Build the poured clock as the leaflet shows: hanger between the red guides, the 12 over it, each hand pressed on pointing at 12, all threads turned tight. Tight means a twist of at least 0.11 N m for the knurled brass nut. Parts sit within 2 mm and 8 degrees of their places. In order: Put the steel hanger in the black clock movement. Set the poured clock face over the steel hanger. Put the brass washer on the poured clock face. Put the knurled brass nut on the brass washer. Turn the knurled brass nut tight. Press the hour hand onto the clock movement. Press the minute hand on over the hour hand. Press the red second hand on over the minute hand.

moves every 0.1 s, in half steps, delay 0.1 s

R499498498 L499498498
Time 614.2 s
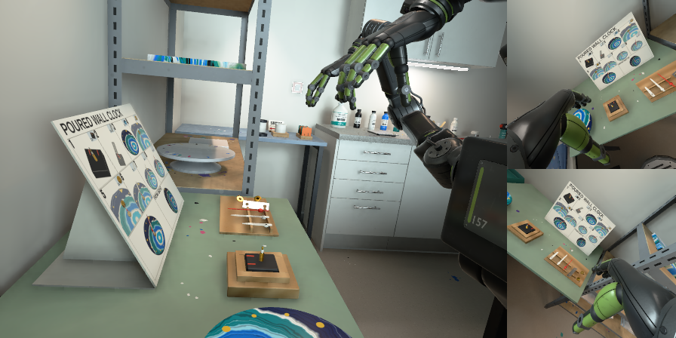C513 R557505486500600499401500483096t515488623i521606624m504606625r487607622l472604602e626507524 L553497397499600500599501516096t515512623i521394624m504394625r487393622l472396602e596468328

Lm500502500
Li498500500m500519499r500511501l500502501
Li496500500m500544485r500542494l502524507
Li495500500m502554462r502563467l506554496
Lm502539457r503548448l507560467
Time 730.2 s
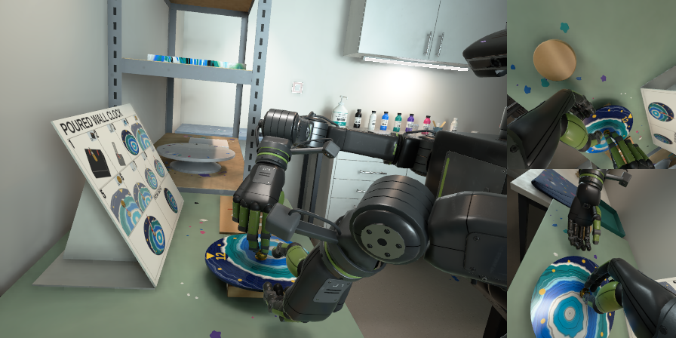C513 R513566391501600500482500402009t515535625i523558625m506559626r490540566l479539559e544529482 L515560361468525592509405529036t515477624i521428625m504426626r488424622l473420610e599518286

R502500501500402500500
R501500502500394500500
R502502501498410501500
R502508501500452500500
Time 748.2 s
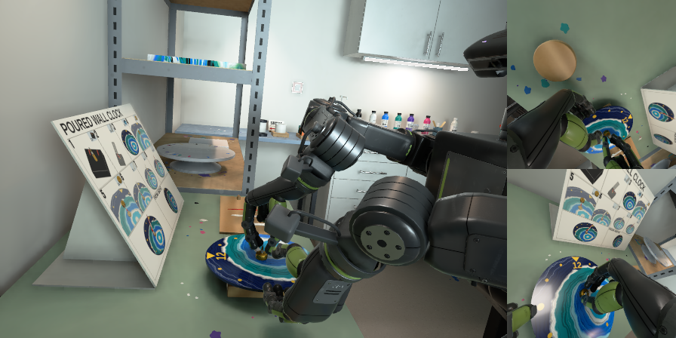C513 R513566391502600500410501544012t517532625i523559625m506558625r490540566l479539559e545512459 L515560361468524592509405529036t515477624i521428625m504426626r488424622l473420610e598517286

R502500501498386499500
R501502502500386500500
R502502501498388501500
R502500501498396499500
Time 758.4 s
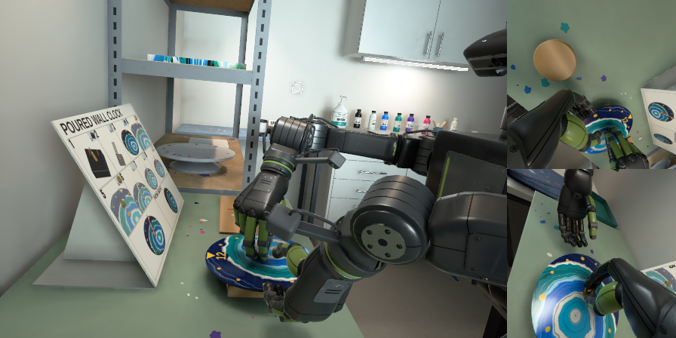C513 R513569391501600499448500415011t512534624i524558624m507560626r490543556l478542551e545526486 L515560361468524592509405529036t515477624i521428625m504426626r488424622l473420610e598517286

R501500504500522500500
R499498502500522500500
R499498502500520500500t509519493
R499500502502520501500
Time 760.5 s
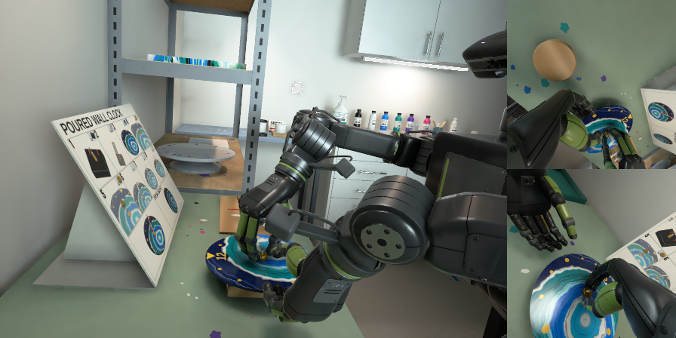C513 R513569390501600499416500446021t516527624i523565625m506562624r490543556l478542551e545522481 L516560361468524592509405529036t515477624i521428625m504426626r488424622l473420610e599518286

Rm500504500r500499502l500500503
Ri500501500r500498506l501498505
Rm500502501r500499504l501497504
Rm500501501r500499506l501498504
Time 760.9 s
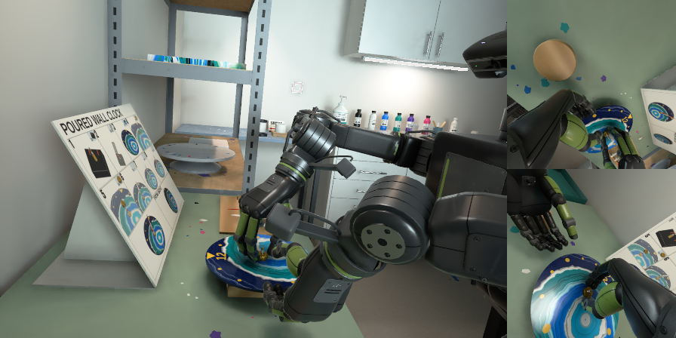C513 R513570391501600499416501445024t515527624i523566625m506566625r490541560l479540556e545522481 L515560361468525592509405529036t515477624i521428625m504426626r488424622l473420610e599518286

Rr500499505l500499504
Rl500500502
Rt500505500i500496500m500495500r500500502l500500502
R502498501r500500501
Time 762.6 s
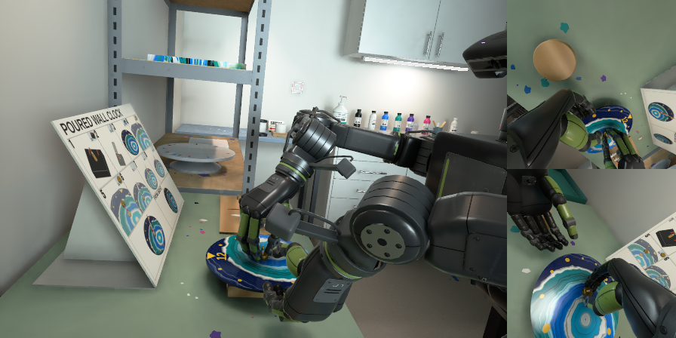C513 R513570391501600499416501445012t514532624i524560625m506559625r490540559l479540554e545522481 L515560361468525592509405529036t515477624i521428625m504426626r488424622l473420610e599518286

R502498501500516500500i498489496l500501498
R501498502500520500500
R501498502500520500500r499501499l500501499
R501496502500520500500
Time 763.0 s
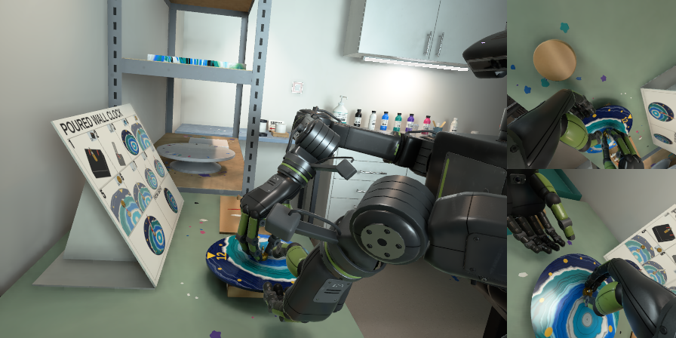C513 R513570391501600499411501455012t513532624i523559625m506559625r490541557l478541552e544521479 L516560361468525592509405529036t515477624i521428625m504426626r488424622l473420610e599518286

R501496502500520500500
R502498499500520500500t507524491r500502499
R502498499500520500500
R501496502500520500500
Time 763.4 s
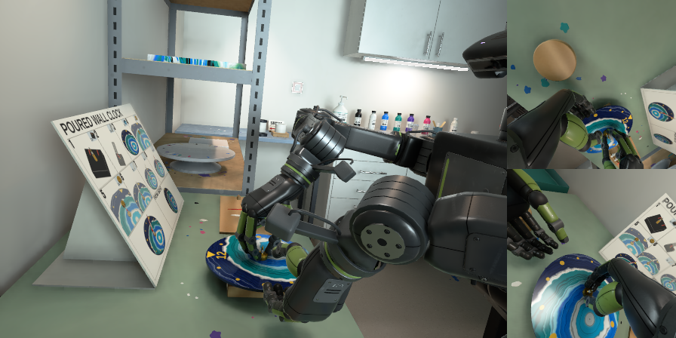C513 R513570391502600499405501468012t512532624i523559625m506559626r490543556l478542551e544520476 L515560361468525592509405529036t515477624i521428625m504426626r488424622l473420610e599518286

R501496502500520500500
R501498502500520500500t509524491m499487494
R500498500501520502500
R500496500501520502500
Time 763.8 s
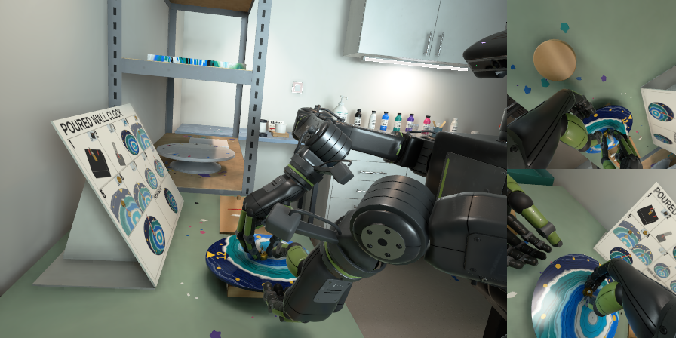C513 R513570391502600499402502483011t513533624i524559625m505559625r490543556l478542551e544520472 L516560361468524592509405529036t515477624i521428625m504426626r488424622l473420610e599518286

R501496502500520500500e500490479
R499498502498520501500
R499498502498520501500
R501498504500520500500
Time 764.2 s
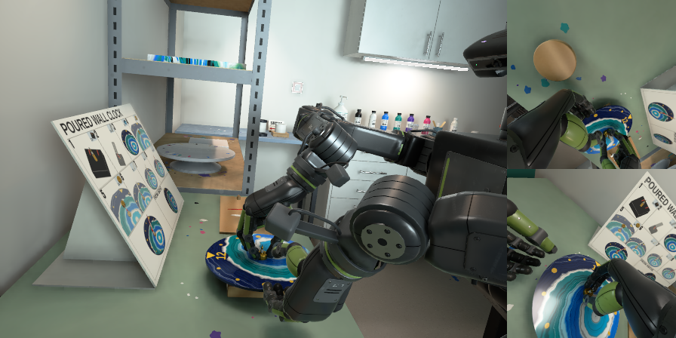C513 R513570390501600499400501497011t515533624i523558624m505559625r490543556l478542551e544519469 L516560361468525592509405529036t515477624i521428625m504426626r488424622l473420610e599518286

R501498502502522499500
R499496502500522500500
R499496504500518500500
R501498504500512500500
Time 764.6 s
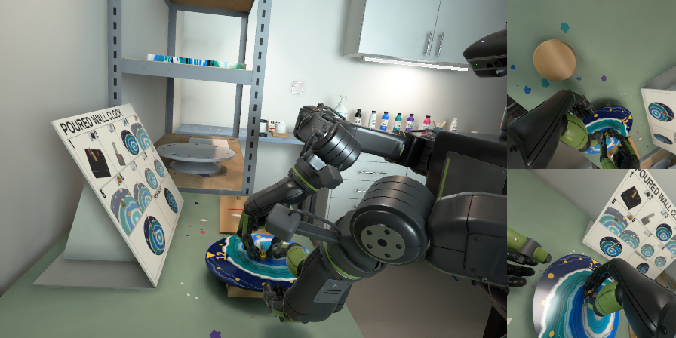C513 R513569390502600499401502512011t513533624i524557624m505559626r490543556l478542551e544518465 L516560361468524592509405529036t515477624i521428625m504426626r488424622l473420610e598518286

hold
hold
Rt508518494i498494498m500490495
Rt503506498i499498499m500496498
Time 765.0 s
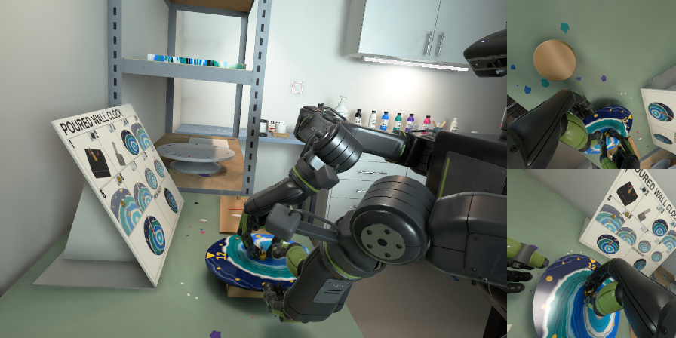C513 R513570390502600499401502515011t512533624i524557624m505559626r490543556l478542551e544518464 L515560361468524592509405529036t515477624i521428625m504426626r488424622l473420610e598518286

Rt500499500i500501500m500501500
Rt500497500i500503500m500503500
Rt500496500i500505500m500505500
Rt502494500i500508500m501508500r500498504l500499501
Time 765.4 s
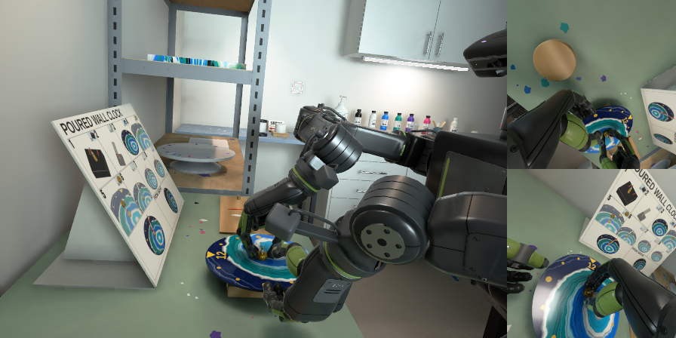C513 R513570390502600499401502515017t512530624i524560625m505562626r490543556l478542551e544518464 L515560361468525592509405529036t515477624i521428625m504426626r488424622l473420610e598518286

Rm501505500r500499503l501498505
Rt502498501i500504501r500498506l500499504
Rr500499504
Rt501501500r500500504l500500502
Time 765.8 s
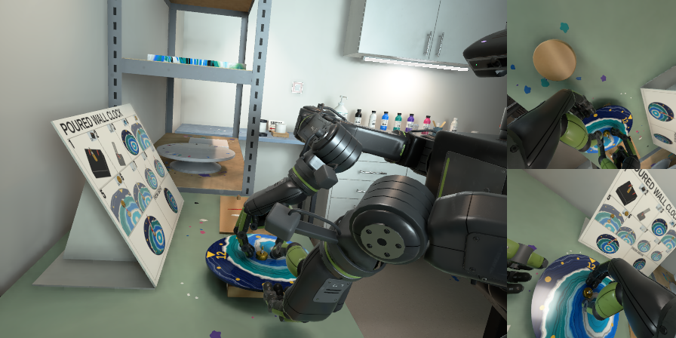C513 R513570390502600499401502515028t514525625i524568625m506568626r490541561l478540555e544518464 L515560361468524592509405529036t515477624i521428625m504426626r488424622l473420610e599518286

Rr500500502
R501496502r500500502
R501490504r500500502l500500502
R501476504r500500502
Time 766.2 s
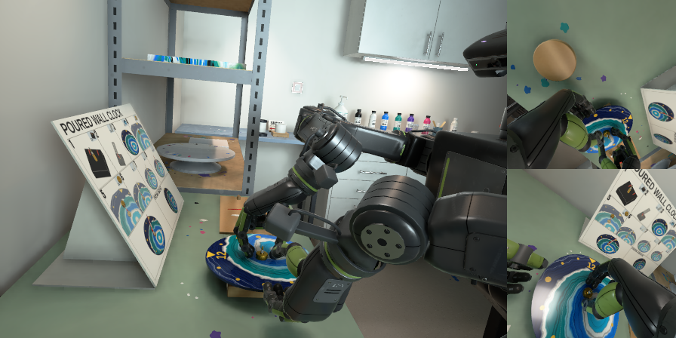C513 R513569391502600499401502515027t515526624i524568626m506568626r490541565l478540557e544518464 L515560361468524592509405529036t515477624i521428625m504426626r488424622l473420610e599518286

R504466505m501500500r500499501
R503462503r500499501l501500501
R501468504
R501482502
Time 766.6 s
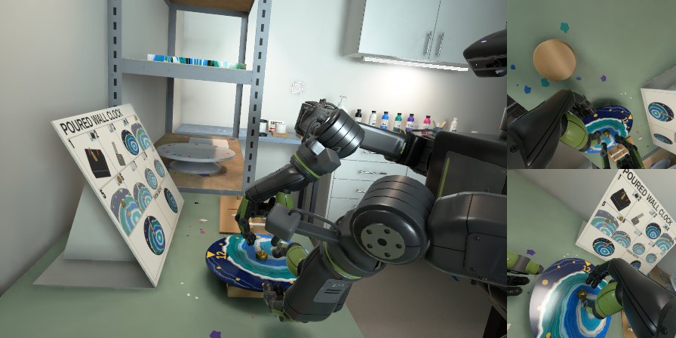C513 R513562391502600499401502515027t515526624i524568626m507568626r490540566l479540559e544515465 L516560361468524592509405529036t515477624i521428625m504426626r488424622l473420610e599518286

R501492502l500499501
hold
hold
R502502501500460500500e500500534
R502508501500420500500
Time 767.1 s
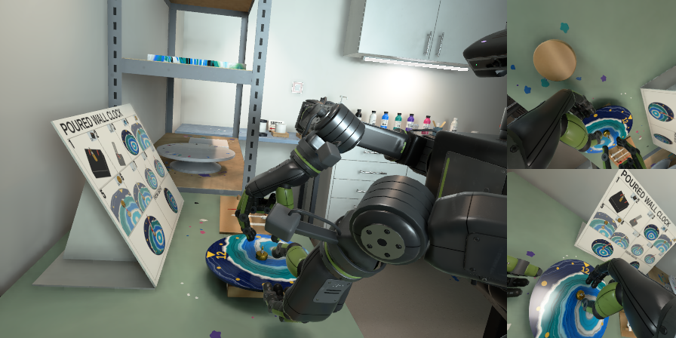C513 R513562391502600499401502512027t515526624i524568626m507568626r490540566l478539560e544515467 L515560361468524592509405529036t515477624i521428625m504426626r488424622l473420610e599518286

R502510506498404501500
R501510504498404501500
R502510501498404501500e504530555
R504510499498402501500
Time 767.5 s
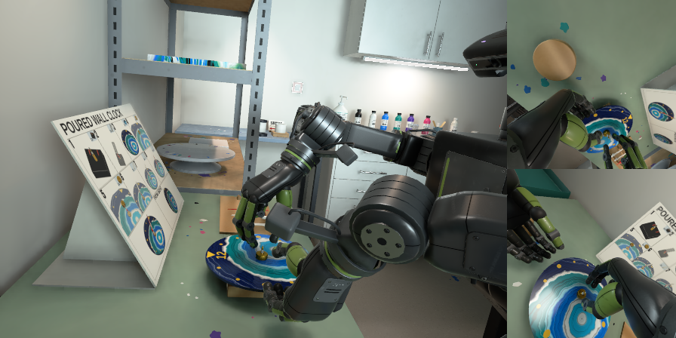C513 R513564391502600500416501446027t515526624i524568626m507568626r490540566l478539560e545521482 L515560362468525592509405529036t515477624i521428625m504426626r488424622l473420610e599518286

R502508501498404501500
R501508502498406499500
R501508502498408499500
R502508501498410501500
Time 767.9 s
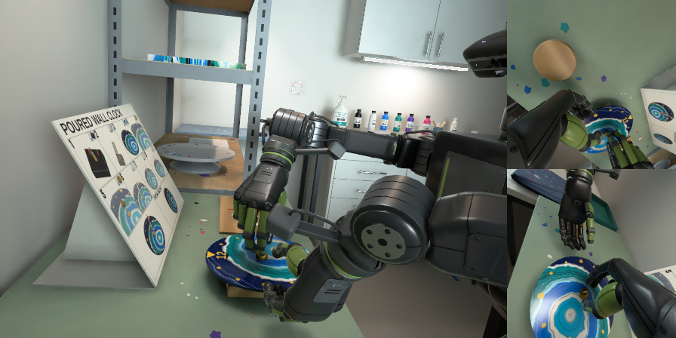C513 R513566391502600500470500405027t515526624i524568626m507568626r490540566l478539560e544529484 L515560361468525592509405529036t515477624i521428625m504426626r488424622l473420610e599518286

R502504501498438501500
R502502501498474501500
hold
hold
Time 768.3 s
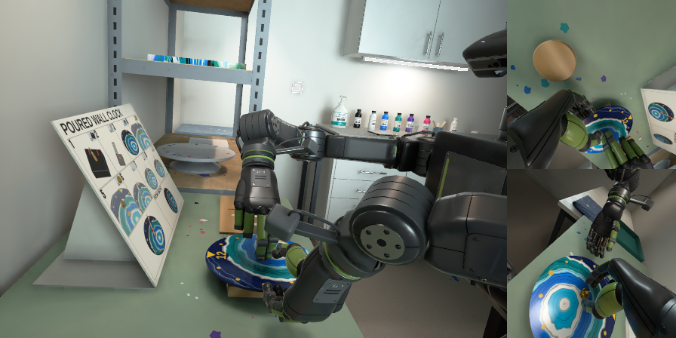C513 R513567391502600499506498400027t515526624i524568626m507568626r490540566l478539560e544533480 L515560361468524592509405529036t515477624i521428625m504426626r488424622l473420610e599518286

hold
hold
R501502504t500502500i500498500m500498500
R503506503t501506499i500496499m499496499r500500498l501501498
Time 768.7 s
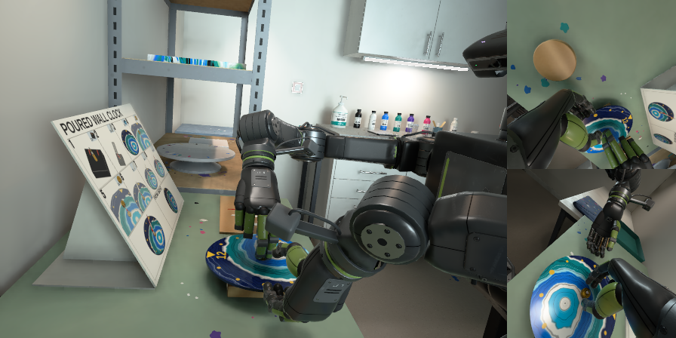C513 R513568391501600499505498400026t515526624i524567626m507567626r490540566l478539560e544533480 L515560361468524592509405529036t515477624i521428625m504426626r488424622l473420610e599518286

R503508503502500499500t500502500i500498500m500498500r500500499l501500499
R503508503t500499500i500501500m500501500r500500501
Rr500500501l500500501
Ri500501500
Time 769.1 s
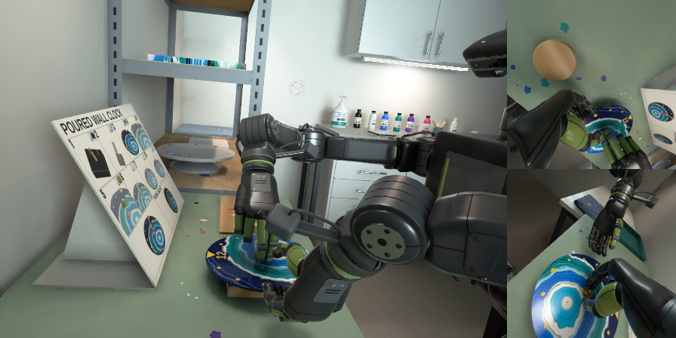C513 R513570391502600500506499400024t515528624i524566625m506566625r490540566l479539559e544534480 L515560361468524592509405529036t515477624i521428625m504426626r488424622l473420610e599518286

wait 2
Rt500504500i500495500m500495500
hold
Rt500504500i500495500m500495500
Rt500504500i500495500m500500499
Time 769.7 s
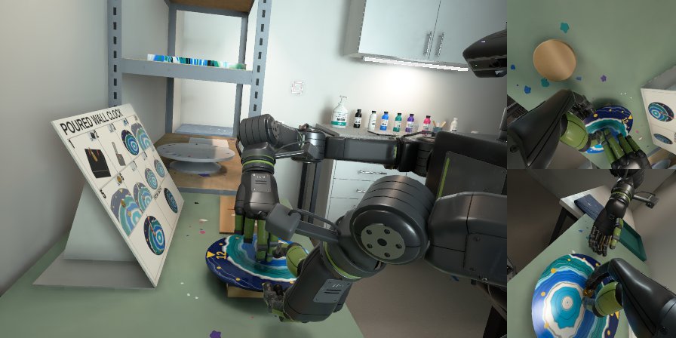C513 R513569391502600499506499400017t515531624i524562625m506563626r490540566l479539560e544534480 L515560361468524592509405529036t515477624i521428625m504426626r488424622l473420610e599518286

Ri500495500m500500499
Rt500499500i500499500m500498500
Rt501508497i499496498m500493498r500500499l500500499
Rt501516495i498492497m499490497r500500497l500500497
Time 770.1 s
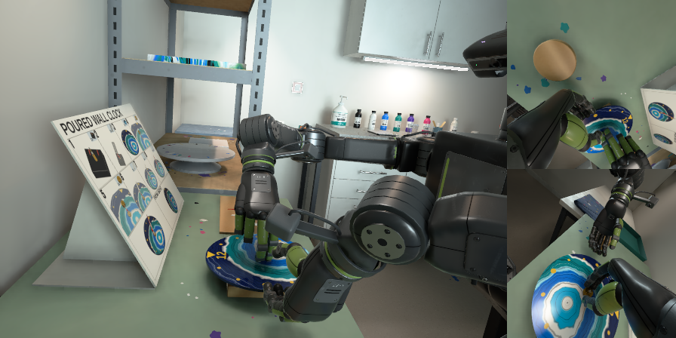C513 R513569391502600499506499400014t515532624i524560626m507562626r490540566l479539559e544534480 L516560361468524592509405529036t515477624i521428625m504426626r488424622l473420610e599518286

Rl501500497
Rt501515495r500500497
Ri499492497r500500497l501501498
Rr500500497l500500498
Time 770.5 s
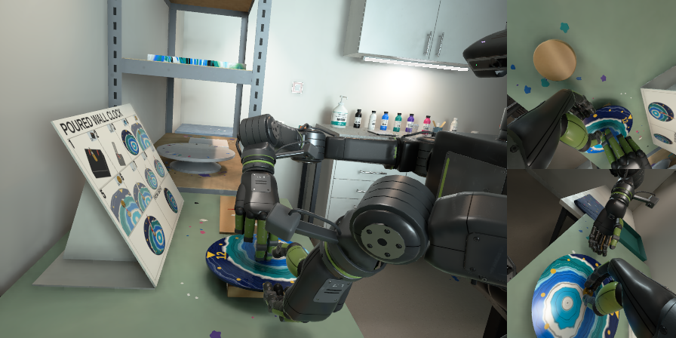C513 R513569391502600500506499400012t515534624i524559625m506561625r490540562l479540556e544534480 L515560361468525592509405529036t515477624i521428625m504426626r488424622l473420610e599518286

Rr500500497l500500498
R501498502501506502500i498492497r500500497l500500498
R501498502501512502500
R502498501500518500500r500501498l500501498
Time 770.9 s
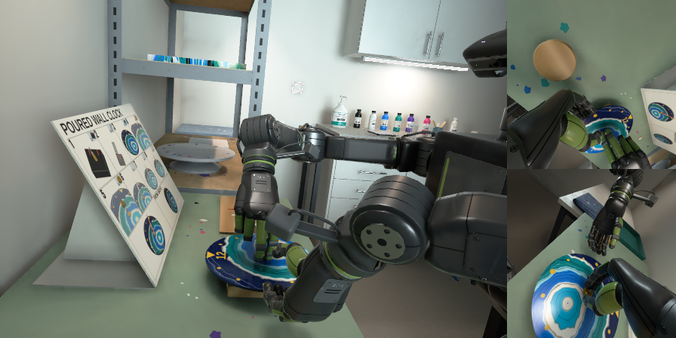C513 R513569391501600500501500400012t515534624i524559625m506561625r490540559l479540553e544534481 L515560361468524592509405529036t515477624i521428625m504426626r488424622l473420610e599518286

R502498501498520501500
R501498502498520501500
R501498502500520500500t503515495r499501499l500501499e501486510
R501498502500520500500
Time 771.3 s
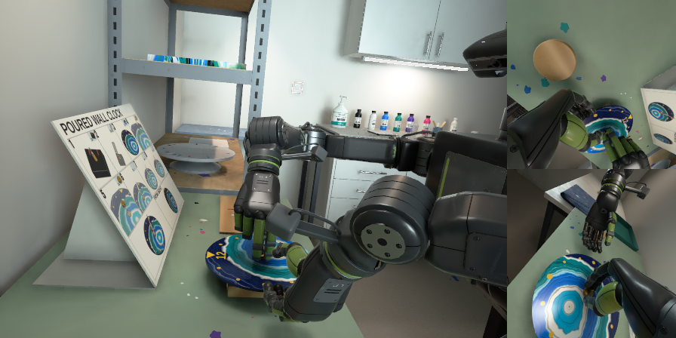C513 R513569391501600499487500401011t513534623i524558625m506561625r490541557l478541552e544532483 L516560361468525592509405529036t515477624i521428625m504426626r488424622l473420610e599518286

R501498502500520500500t504517494i498491497m500491496r500501499
R501498502500520500500t505519493i498490496m500489495r500502499
R501498502500520500500t506521492i497489496m500488494
R501500502500520500500
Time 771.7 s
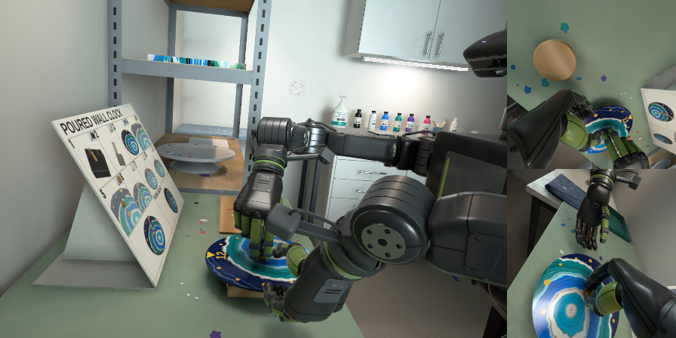C513 R513569391502600500473500404011t512534623i524558625m506561625r490543556l478542551e545530485 L516560361468524592509405529036t515477624i521428625m504426626r488424622l473420610e599518286

R499500502500520500500t507521492
R499498502500520500500
R499498502501520502500
R499500502501522502500
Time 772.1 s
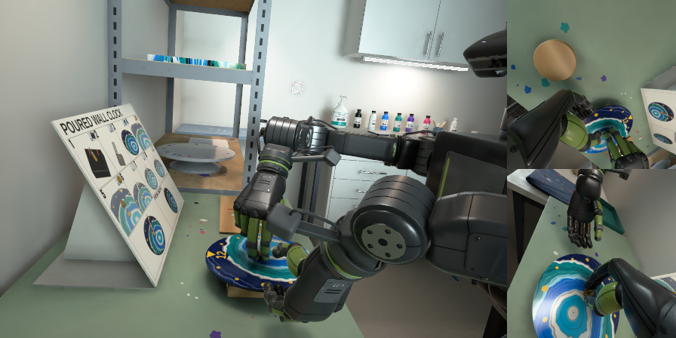C513 R513569391501600500459500409011t512534623i524558625m506561625r490543556l478542551e545528485 L516560361468524592509405529036t515477624i521428625m504426626r488424622l473420610e599518286

R499500504500522500500
R499498504500520500500t509522492
R497500503500520500500
R497500503501522502500
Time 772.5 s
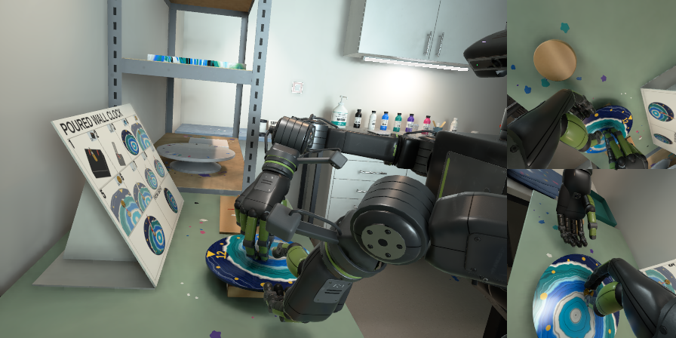C513 R514569391502600499446500416011t512534623i524558625m506561625r490543556l478542551e545527485 L516560361468524592509405529036t515477624i521428625m504426626r488424622l473420610e598518286

R499498504501522502500
R497498505500516500500
R497500505500508500500t511522492
hold
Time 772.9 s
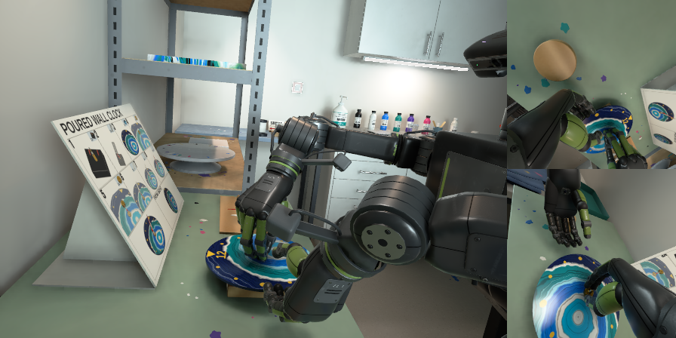C513 R513569391502600499438500422011t512534623i524558625m506561625r490543556l478542551e545526485 L516560361468524592509405529036t515477624i521428625m504426626r488424622l473420610e598518286

hold
Rt507517494i498492497m499491496
Rt501506498i499497499m500497499
Rt499499500i500501500m500501500
Rt499497500i500503500m500504500
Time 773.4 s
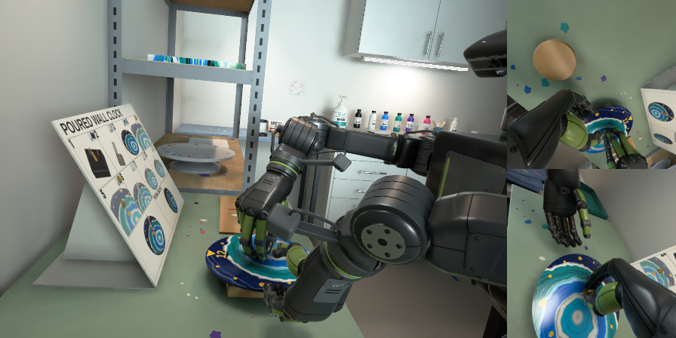C513 R513569391501600499437500422013t513533624i524559625m506561625r490543556l478542551e545526485 L516560361468524592509405529036t515477624i521428625m504426626r488424622l473420610e598518286

Rt500495500i500505500m500505500
Rt501494500i500508500m500506500r500498503l500499501
R502498501t502496501i499508500m500503500r500498506l501498505
Ri499507500r500498506l500499504
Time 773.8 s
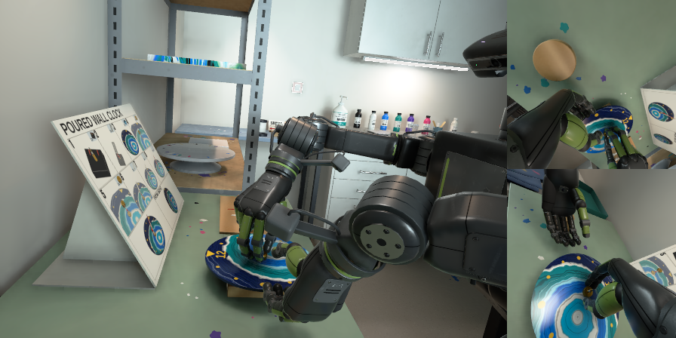C513 R513570391501600499437500422025t513527624i524566625m506567625r490542558l478541552e545526485 L515560361468525592509405529036t515477624i521428625m504426626r488424622l473420610e599518286

Rr500500502l500499502
Ri500501500r500500502l500500502
Rt501500500i501498500r500500502
Ri501497500
Rr500500502l500500502
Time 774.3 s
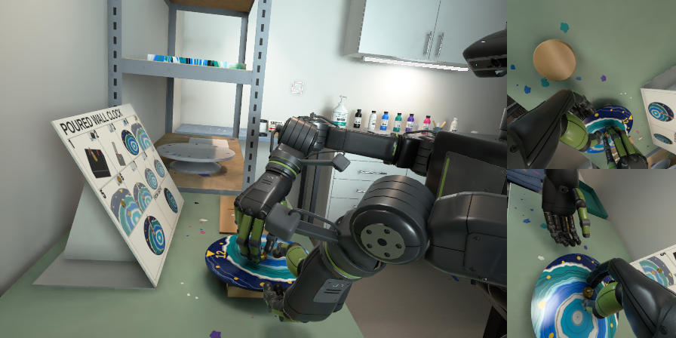C513 R513569391501600499437500422028t514526625i524569625m506568625r490541563l478540557e545526485 L515560361468525592509405529036t515477624i521428625m504426626r488424622l473420610e599518286

Rr500500502
hold
Rt501500499l501500501
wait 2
R502492501
R501484504t500500501
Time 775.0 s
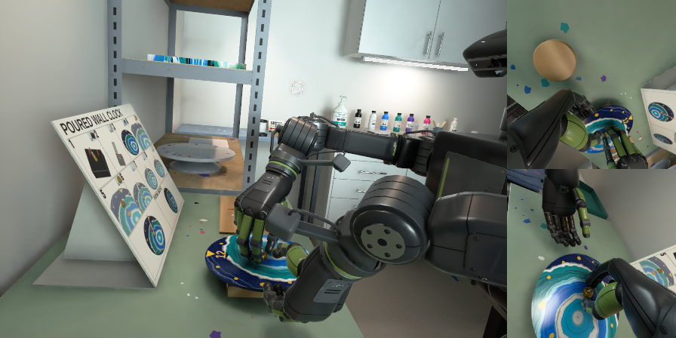C513 R513570391501600499437500422027t515526624i524568625m506568625r490541566l479540559e545526485 L515560361468524592509405529036t515477624i521428625m504426626r488424622l473420610e599518286

R499472504e501478498
R499464504e502476499
R501464502
R501472502
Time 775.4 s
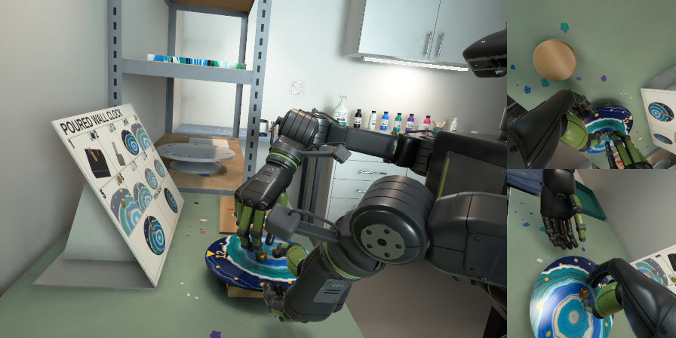C513 R513564391501600499437500422027t515526625i524568625m506568625r490541566l479540559e545522485 L515560361468524592509405529036t515477624i521428625m504426626r488424622l473420610e599517286

R501486502
hold
R502498501
hold
hold
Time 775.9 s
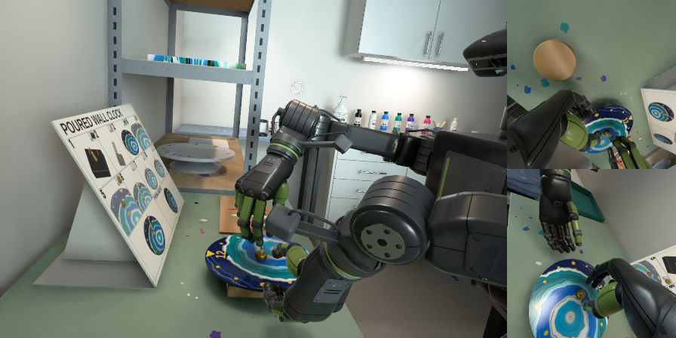C513 R513561391501600499437500422027t515526625i524568625m506568625r490541566l479540559e545521485 L515560361468525592509405529036t515477624i521428625m504426626r488424622l473420610e599518286

Rt499496501i499506502m500496498
Rt499485502i497518503m499484486
Rt500472500i497529500m499476467
Rt500469497i495529496m500482457
Rt501477497i494519496m501494468
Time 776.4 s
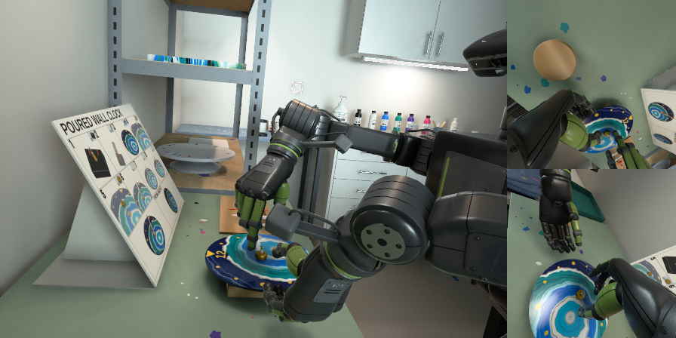C513 R513561391501600499437500422056t515499625i520597626m505543590r490541566l479540559e545521485 L515560361468525592509405529036t515477624i521428625m504426626r488424622l473420610e599518286

Rm501500485
Rt500496499m501501495
Ri499500500m500500498
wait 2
R502498508500498500500t500510502i500494502
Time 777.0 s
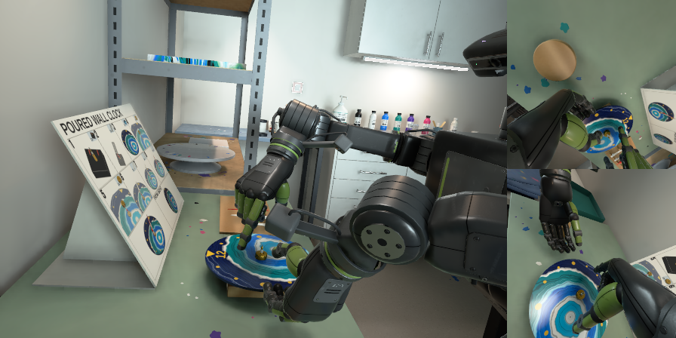C513 R513561391501600499437500422072t515488623i515606624m506543574r490541566l479540559e545521485 L515560361468525592509405529036t515477624i521428625m504426626r488424622l473420610e599518286

R503498516500494500500t500516501i500488502
R504500528498490501500t500514499i500488501
R505500538498484501500t500510494i500489496
R506500553500478500500t500510488i500490490
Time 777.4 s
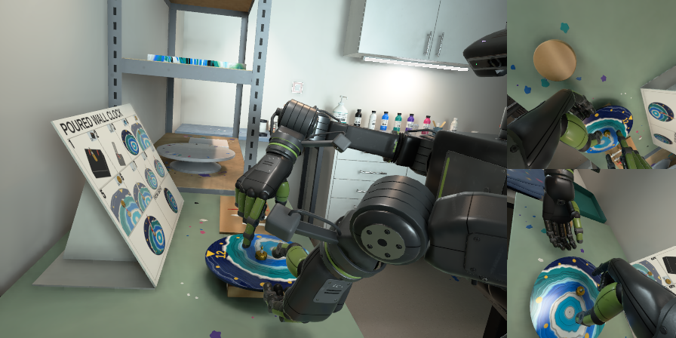C513 R513562395501600499442500419049t515504624i515592625m506543574r490541566l479540559e546523490 L515560361468524592509405529036t515477624i521428625m504426626r488424622l473420610e599518286

R507502563500474500500t501510485i501488483
R508504573500470500500t501511488i501489486
R509504579500466500500t501512494i501490493
R509506583499466498500i501490499
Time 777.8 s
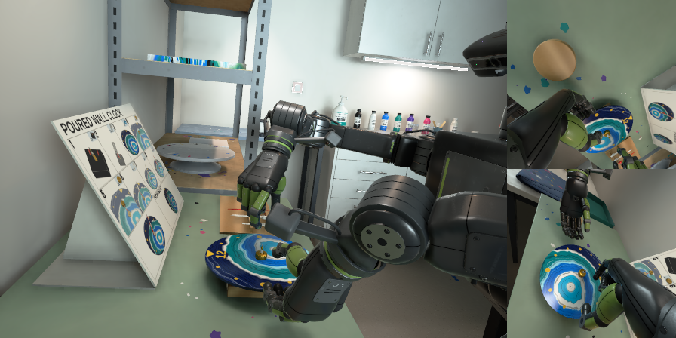C513 R514563409501600499459499409027t516518608i516576608m506543574r490541566l479540559e551528503 L515560361468524592509405529036t515477624i521428625m504426626r488424622l473420610e599518286

R509508583499464498500i500497500e531518553
R509512583500464500500t500503498i500497498m500500499r500500499l500500499
R510520581502466499500t500498500i501495500m500501500r500500501l500499500
R508524573500470500500t500501500i500496500m500501500r500500501
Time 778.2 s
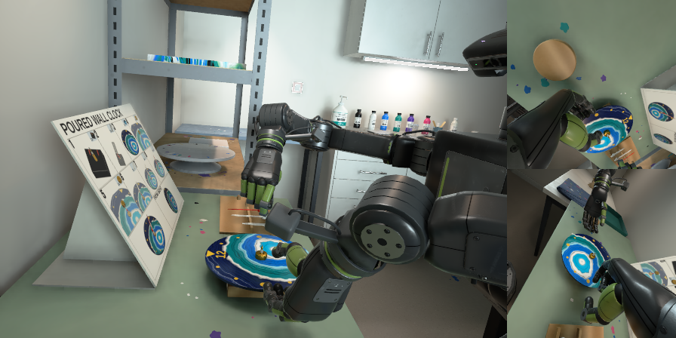C513 R516565427501600499484499401016t517526606i517569607m506543574r490541565l479540559e558532514 L515560361468525592509405529036t515477624i521428625m504426626r488424622l473420610e599518286

R507524563500472500500t501507498i502490497m500500498r500500498l500500499
R505524551500478500500t501504500i500499500m500499500r500499500l500500501
R504522541502482499500t500503499i500497499r500500499l501500500
R504516528502488499500t501508497i501493497m500500498r500501498l501501498
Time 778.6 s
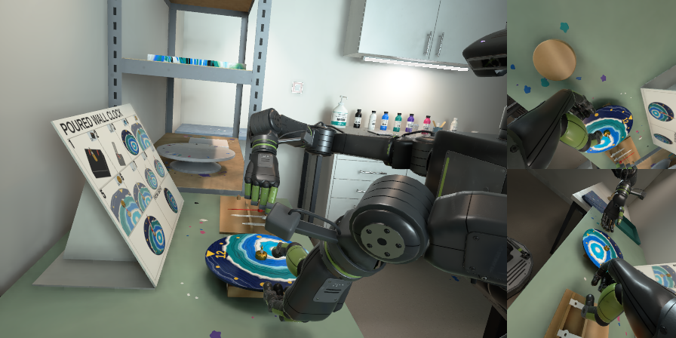C513 R517571439501600499502499400009t518529606i518563606m506543573r490540565l479539559e562536519 L515560362468525591509405529036t515477624i521428625m504426626r488424622l473420610e599518286

R503508516500494500500t500499501i500502501m500501501r500500501l500500501
R502504508l500500501
Rm500500502
Ri499502501
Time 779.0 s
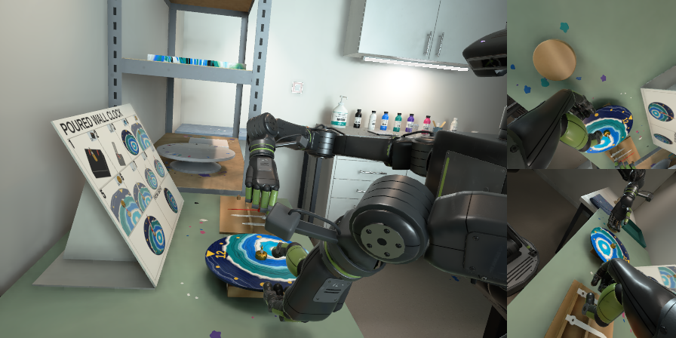C513 R517573442501600499507499400010t518530606i518564607m506544574r490540566l479539559e563537519 L515560362468525591509405529036t515477624i521428625m504426626r488424622l473420610e599518286

hold
R502498501500498500500
hold
R500498500500500500500
R500498500
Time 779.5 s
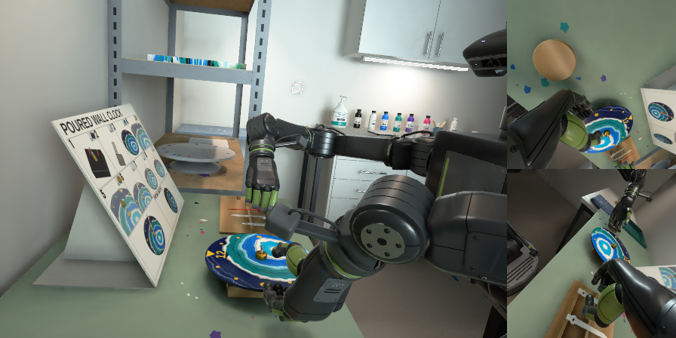C513 R517573442501600499508499400011t518529607i517565608m506543574r490540566l479539559e563537519 L515560362468525592509405529036t515477624i521428625m504426626r488424622l473420610e599518286

hold
hold
R502504501
R502510501
R502518499500502500500
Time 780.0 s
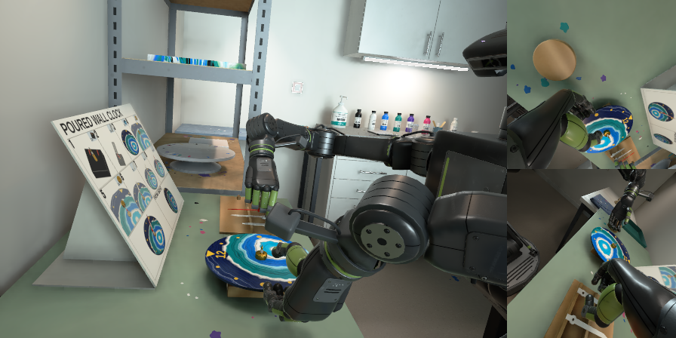C513 R517574442501600499507499400011t518529607i517565608m506543574r490540566l479539559e563538519 L515560362468525592509405529036t515477624i521428625m504426626r488424622l473420610e599518286

R502522499
R502522499
R501518502e500502500
R501514502e500500500
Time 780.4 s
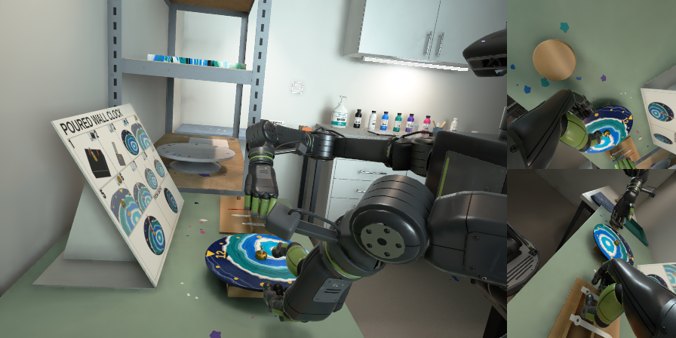C513 R517578442501600499506499400011t518529607i517565608m506543574r490540566l479539559e563539520 L515560362468525591509405529036t515477624i521428625m504426626r488424622l473420610e599518286

R502508501
R502502499
hold
hold
